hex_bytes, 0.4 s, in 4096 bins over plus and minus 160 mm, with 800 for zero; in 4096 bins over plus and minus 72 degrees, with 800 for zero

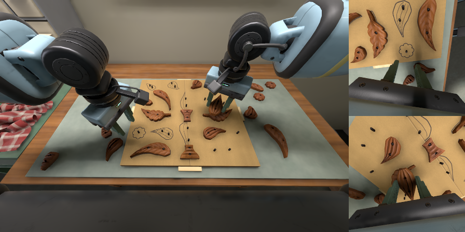R 146 309 261, 0 100 -1, -87 1 49, 43. L -150 310 183, 0 100 0, -36 0 -93, 43. Base. Head 0 55. Camera 384, 0 82 57, 100 0 0

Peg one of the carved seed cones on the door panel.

818C4682C7FF8065C3B124D793F85E7FF7FE9879C9800800800800800
